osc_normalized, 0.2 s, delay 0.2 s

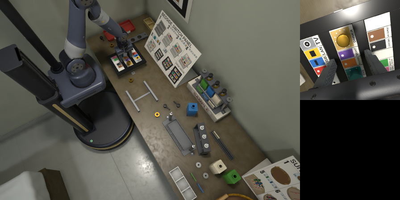R 371 26 76, 0 0 -100, -100 0 0, 63. Base. Camera 132 -761 1122, 19 37 -91, 86 -51 -3

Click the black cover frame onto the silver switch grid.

[0.002, 0.003, -0.027, 0.000, 0.000, 0.000, -0.05, 0.000, 0.000, 0.000]
